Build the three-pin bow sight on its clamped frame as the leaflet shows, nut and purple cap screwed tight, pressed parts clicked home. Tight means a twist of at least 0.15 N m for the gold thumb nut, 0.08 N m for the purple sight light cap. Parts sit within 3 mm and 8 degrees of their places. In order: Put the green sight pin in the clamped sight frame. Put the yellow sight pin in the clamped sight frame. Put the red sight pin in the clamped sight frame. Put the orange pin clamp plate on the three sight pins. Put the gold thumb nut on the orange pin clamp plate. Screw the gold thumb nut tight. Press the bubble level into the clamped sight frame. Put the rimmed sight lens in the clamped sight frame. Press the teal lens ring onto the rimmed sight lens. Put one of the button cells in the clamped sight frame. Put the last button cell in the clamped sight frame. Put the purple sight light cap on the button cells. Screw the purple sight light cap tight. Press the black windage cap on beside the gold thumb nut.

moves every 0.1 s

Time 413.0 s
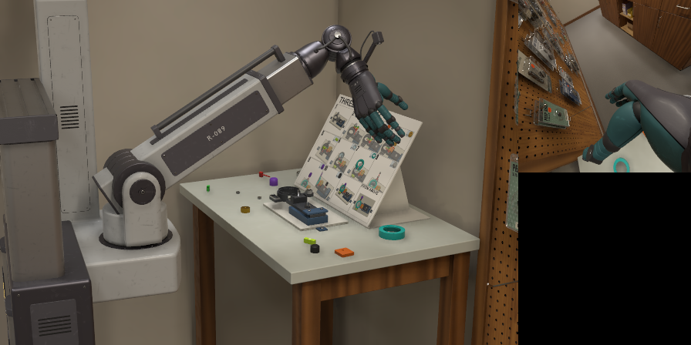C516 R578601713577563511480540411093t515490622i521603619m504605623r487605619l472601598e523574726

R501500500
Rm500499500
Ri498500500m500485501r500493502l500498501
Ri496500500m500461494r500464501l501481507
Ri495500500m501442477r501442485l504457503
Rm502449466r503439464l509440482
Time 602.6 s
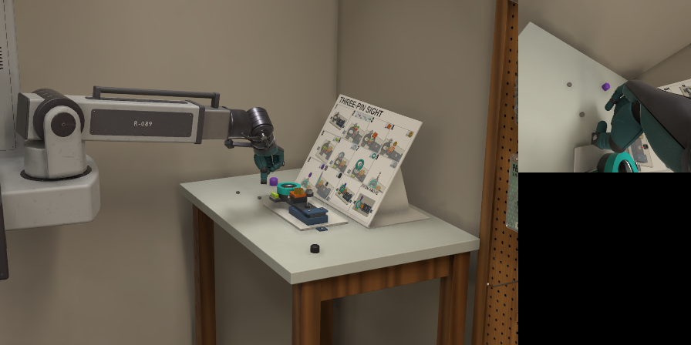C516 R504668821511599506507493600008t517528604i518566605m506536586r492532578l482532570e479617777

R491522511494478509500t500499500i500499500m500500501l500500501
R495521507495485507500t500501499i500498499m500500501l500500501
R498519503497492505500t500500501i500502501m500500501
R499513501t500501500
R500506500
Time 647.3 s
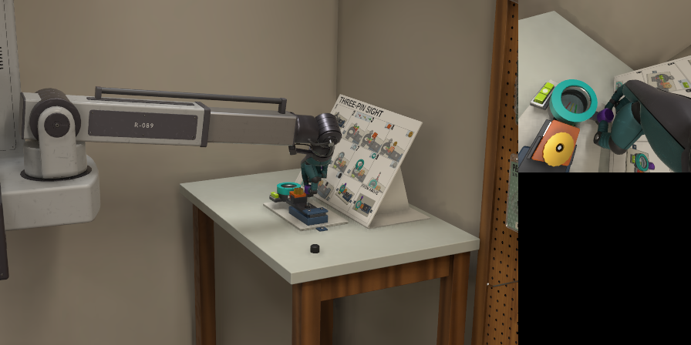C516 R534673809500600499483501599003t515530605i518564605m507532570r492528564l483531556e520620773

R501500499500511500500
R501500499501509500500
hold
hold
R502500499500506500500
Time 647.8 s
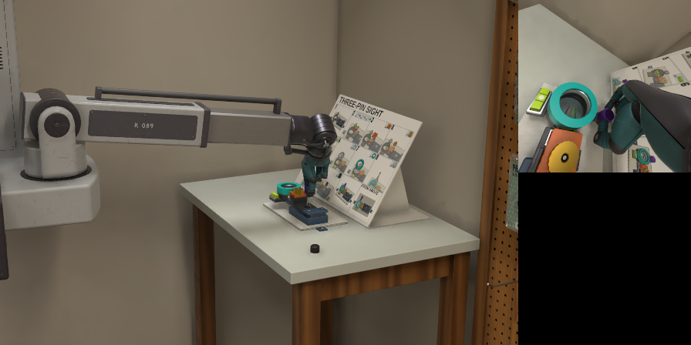C516 R534673809500600500493500600003t516530604i518564605m507532570r492528564l483531556e516620772

R502500499500511500500
R501500499500509500500t505512493i502489495
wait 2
Rt504509495i501491496
Rt501503499i500497499r500500499
Rt500499500i500501500r500500501
Rr499500500
Rt500498500r500500499
Ri500501500r500500499
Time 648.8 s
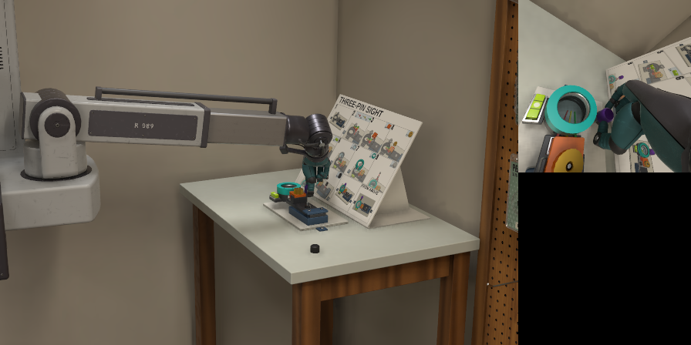C516 R534673809500600500503500600005t515529604i518566605m507532570r492528565l483531556e514620772

Rt500496500i499503500
Rt501496500i499505500m500501505r500500503l500500503
Rm500502509l500500508
Ri500502500m499503510r499502509l500500506
Rt501500500m499503509l500501509
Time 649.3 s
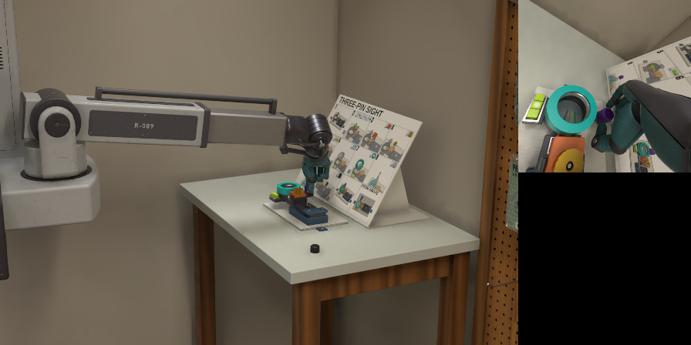C516 R534673809500600500504500600013t516524604i517571605m506534579r492529572l483530563e514620772

R501497500m499502507r500501505
R501495500m500501506r500501503l500501505
R500493499m500501504r500501503l500502504
R500493499l500501502
Rl500501502
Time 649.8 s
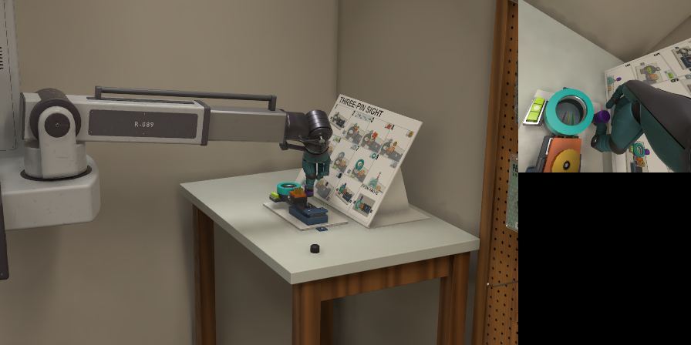C516 R534670809500600500504500600014t517525604i517571605m506536586r492531578l482532569e513617772

R501498500
hold
Rl500500501
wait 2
R501491497501501500500t501499500
R501482493501503498500
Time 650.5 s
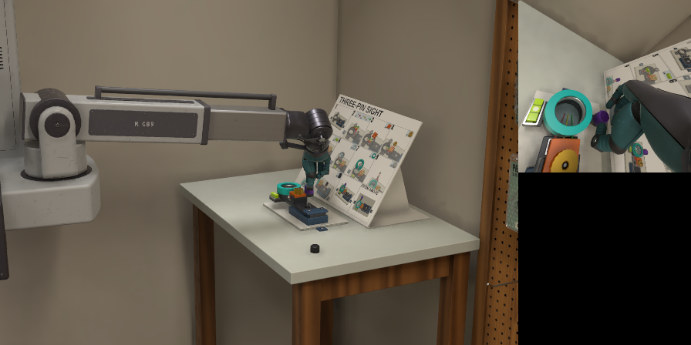C516 R534668808500600500504500600014t517525604i517571605m506536586r492531578l482532570e513616771

R502480480503508493500
R503483467505513489500
R504488458506516487500
R504494454507518487500
R504499452508519488500
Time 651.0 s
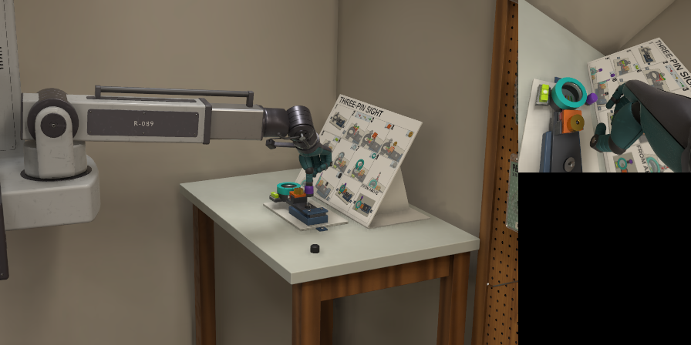C516 R536660794518598506524490597015t517524604i517571605m506536586r492531578l482532570e498612753

R504503452507520490500
R503506451506520494500
R502508451506520497500
R501510451506521499500
R501511452505521502500
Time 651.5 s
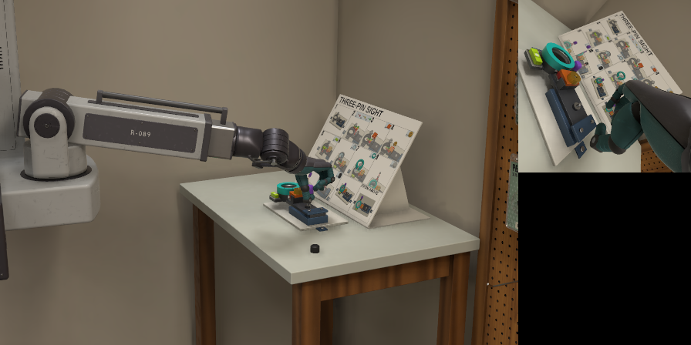C516 R537663765533594509558472576015t518524604i517571605m506536586r492531578l482532570e483619734

R500512452504521505500
R499512453503521508500
R499511454502521510500
R499510455501521512500
R498510456500521513500
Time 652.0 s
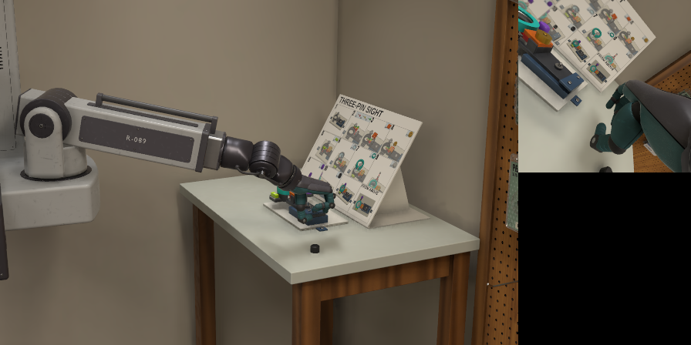C516 R536669739522597505586479546015t518524604i517571605m506536586r492531578l482532570e478621721

R498510458499520514500
R498511463499518513500
R499511470498515511500
R499511480498510508500
R500510490499506505500
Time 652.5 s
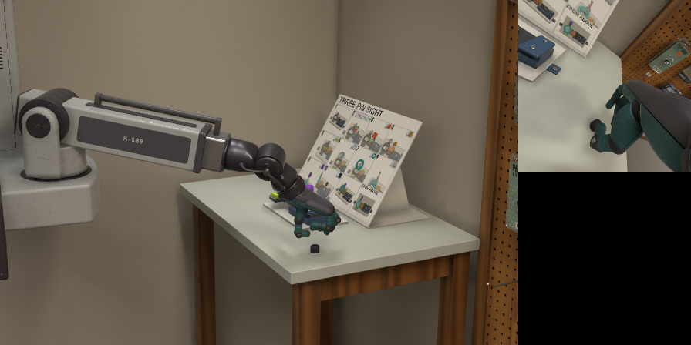C516 R533674721503600501598497519015t517524604i517571605m506536586r492531578l482532570e481620714

R501508496
R501505499
hold
hold
hold
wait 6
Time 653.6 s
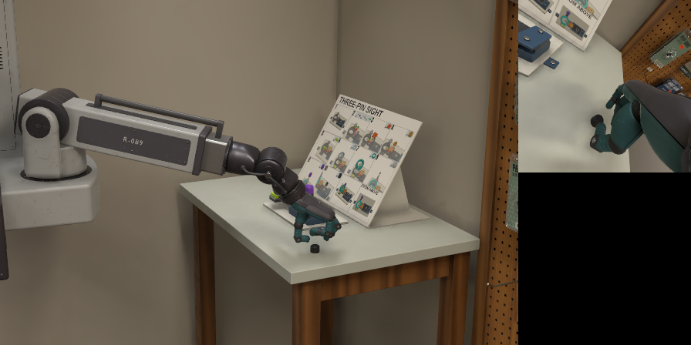C516 R533676720501600500599499517015t518524604i517571605m506536586r492531578l482532570e482622714

R499507501
R497513501
R498513501499500501500
R499511501
R500506500500500500500
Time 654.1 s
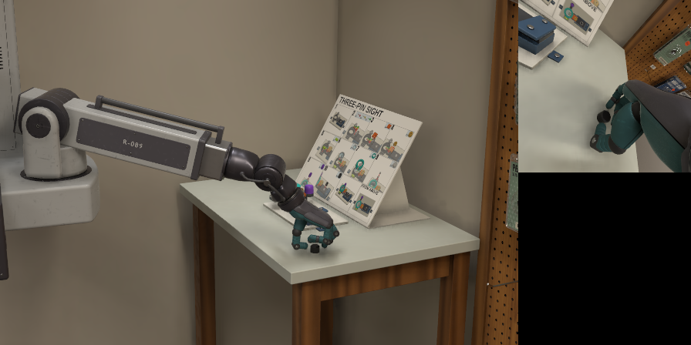C516 R532681721500600500599500517015t518524604i517571605m506536586r492531578l482532570e481626715

R501502500
hold
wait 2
Rt500504500i500497500
Rt500505500i500495500
hold
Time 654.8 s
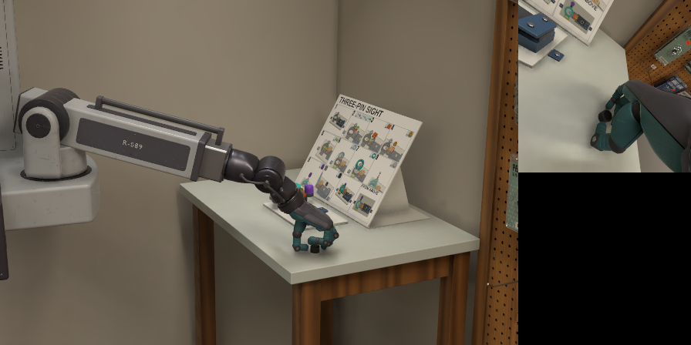C516 R532682721500600500599500517013t518526604i517570605m506536586r492531578l482532570e481626715

Rt500503500i501495500
Ri501495499
Rt500502500i501495499
Rt500502500i500495499
Rt500501499i500498499
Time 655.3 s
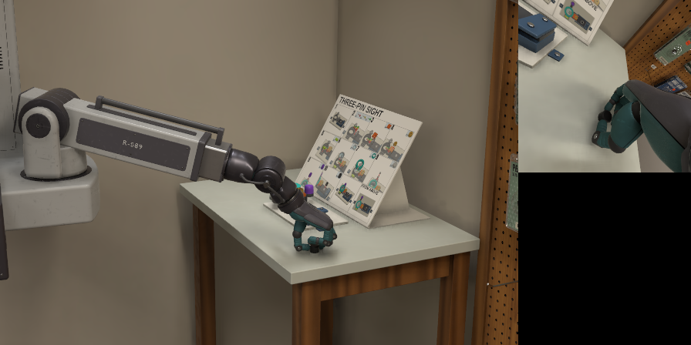C516 R532682721500600500599500517005t517530605i518563605m506536586r492531578l482532570e481626715

Rt501505497i501494497m500499497r500499496l501500497
Rt501510495i502490494m500498496l502499496
Rt501510495m500498496r500499496
Rt500512495i502488494m500498496r500499496l502499496
Rm500498496r500499496l501499496
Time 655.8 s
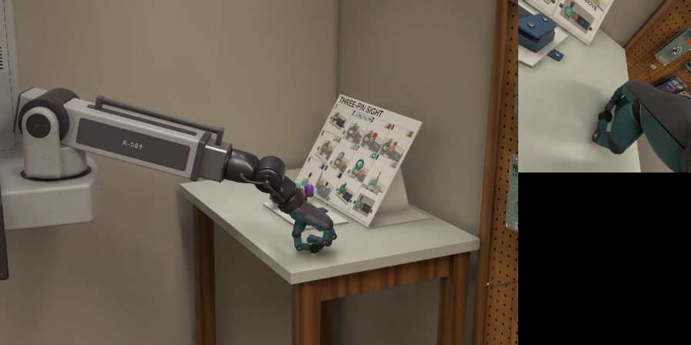C516 R532682721500600500599500517002t518531604i518562604m506534582r492530575l483531566e481626715

Rt501512494m500499496r500499496l501499496
Rm500499496r500499496l501499496
R502497501500499499500m501499496r500499496l501500497
R503489504500499498500m501499496r500499496
R506483513500496494500m500499496r500499496l500501498
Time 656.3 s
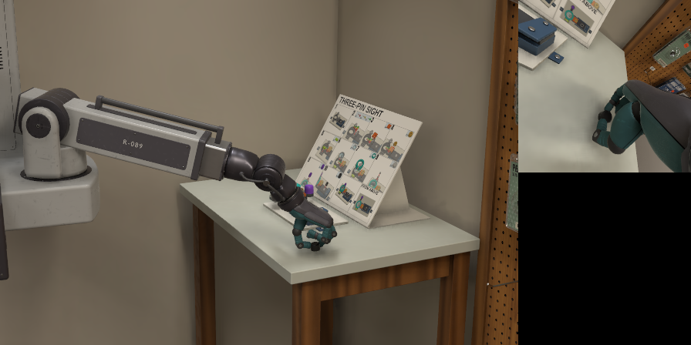C516 R533680721502600500598498518001t518531605i518562604m507532575r492529569l484530560e481625715

R511483526500492487500
R513486536500489483500m500500497r500500496l500501499
R513487543501487482500
R510486548501487485500
R505484552501487490500m500501498r500501498l501500500
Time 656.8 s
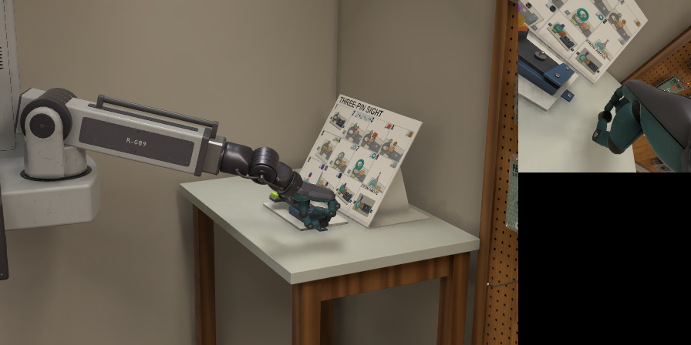C516 R540671741528596502589473537000t518531605i518562604m507532572r492528565l483531557e478624726

R499484554500487498500
R493486554499489506500
R488490551498491513500
R486495546496493517500
R488501537496495517500
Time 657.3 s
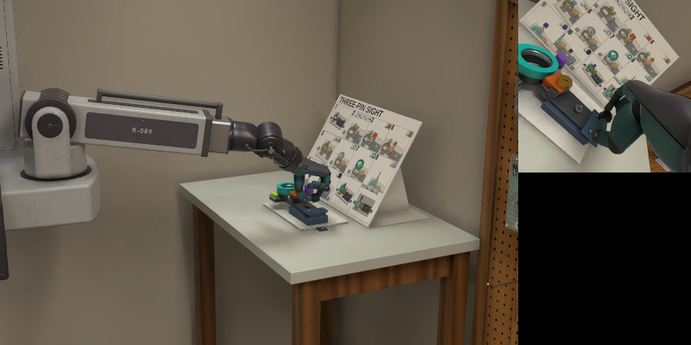C516 R535665769514599503583486553001t518531605i518562604m507533570r493529565l484531557e482616744

R491506526497497514500
R495508515498498509500
R498507506
R500504501
hold
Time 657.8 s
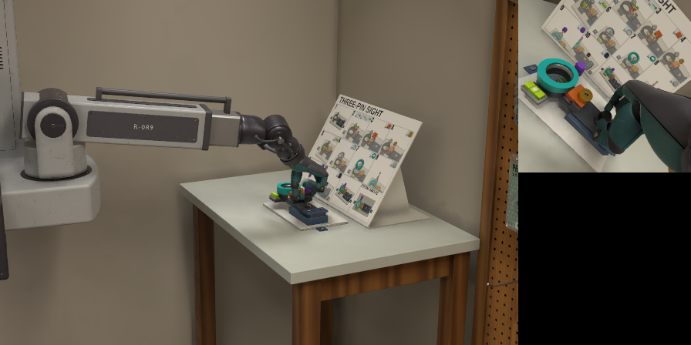C516 R531668777501600500583500556001t518531605i518562604m507533570r493529565l484531557e486615752

hold
R501501500
hold
hold
hold
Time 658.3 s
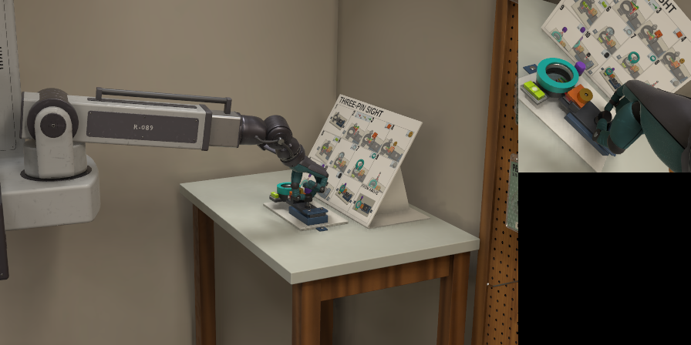C516 R531668777501600500583499556001t518531605i518562604m507533570r493529565l484531557e486615752

R500500500496500503500
R500501500492500505500
R501502501491500505500t500511493i502489495r499500498
R501503501493500504500
R501503500
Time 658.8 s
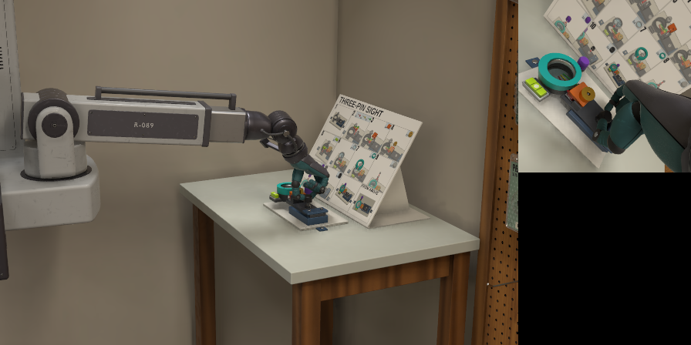C516 R531669777494599489582511556001t518532605i518562605m507533570r492529565l483531557e490613756

R501504499
R501504500
R501503500
R500503500
hold
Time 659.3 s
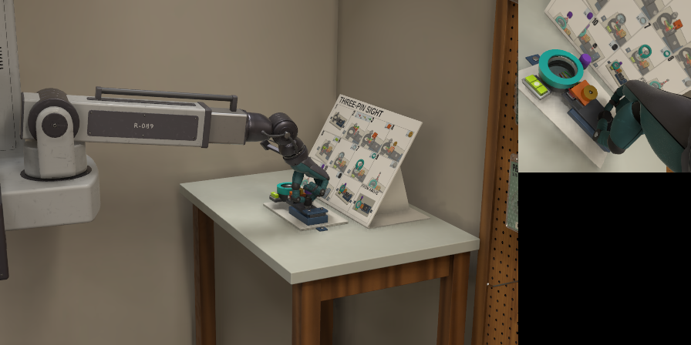C516 R531671777494599488582512556001t518532605i518562605m507533570r492529564l483531557e490615757

R501502500
hold
hold
R501502499
R501504499
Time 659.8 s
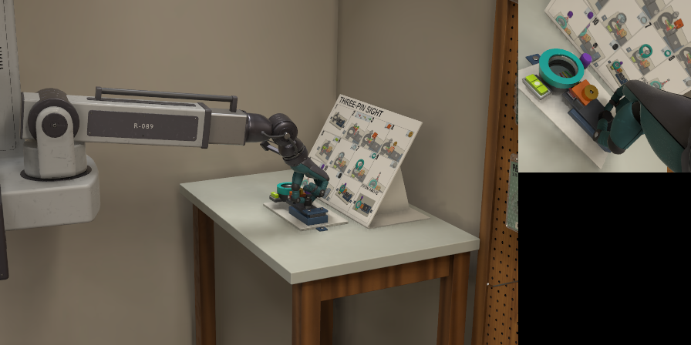C516 R531671777494599488582512556001t518532605i518562605m507533570r492529564l483531557e490615757

R501505500
R501506500
R501507500
R501507500
hold
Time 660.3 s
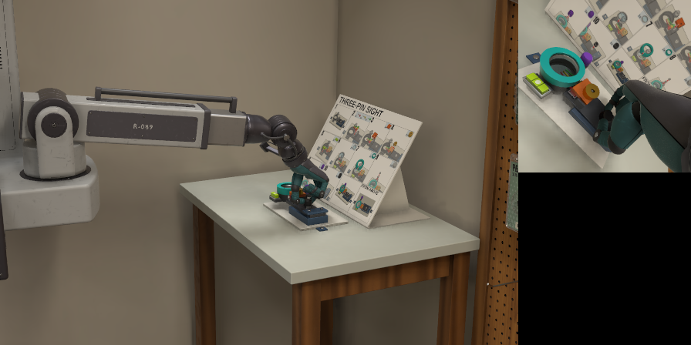C516 R531672777494599488582512556001t517532603i518562605m507533570r492529564l483531557e490616757

hold
R502504500t501508496i502491496
R502502500t500503499i500497499r500500499l500500501
R501501500t500500499i500501500r500500501l499500500
R501500500t500499499r499500500l501500500
Ri500501500r500500499l501500500
